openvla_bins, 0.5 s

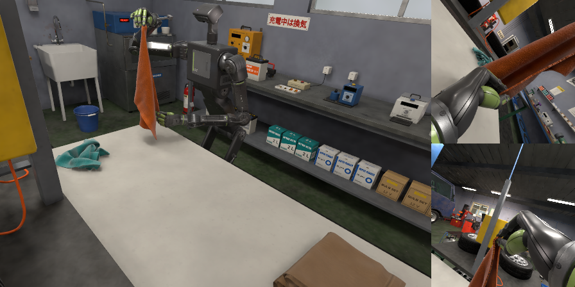R -353 -577 1297, -4 84 -54, -20 -53 -82, 0, tips 16 37 122, 22 47 125, 5 43 123, -12 47 122, -28 84 110. L -338 -175 1545, -91 -35 23, 37 -41 83, 0, tips 15 -37 125, 21 -50 126, 4 -50 126, -13 -47 122, -28 -49 109. Base. Camera 1549, 8 -88 -47

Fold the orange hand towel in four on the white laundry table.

126 127 130 128 128 128 0 128 128 128 128 128 128 128 128 128 128 128 128 128 128 128 132 129 124 125 129 126 0 128 128 128 128 128 128 128 128 128 128 128 128 128 128 128 128 128 128
